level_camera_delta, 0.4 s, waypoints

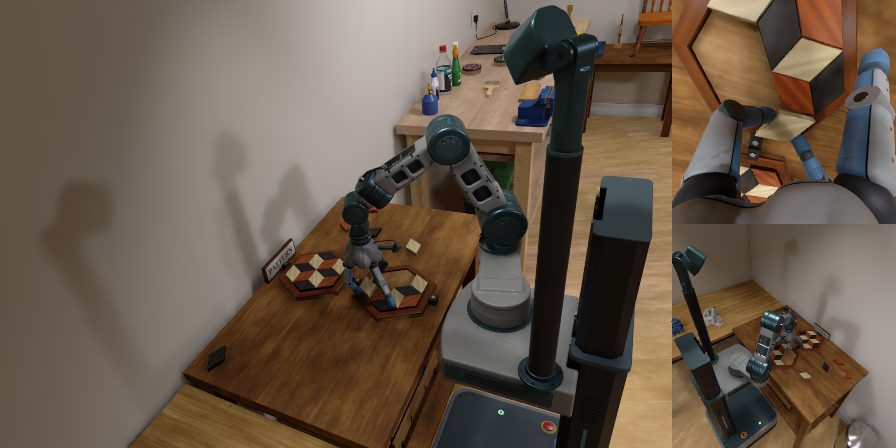R -54 918 1075, 0 100 0, -85 0 -53, 39, tips 0 -28 157, 117 0 144, 0 30 158, -114 0 146. Base. Camera 968, -9 54 84, 99 16 0

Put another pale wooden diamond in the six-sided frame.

R499508498499501501486t500503499i500500499m500495498r500500500 B500500500
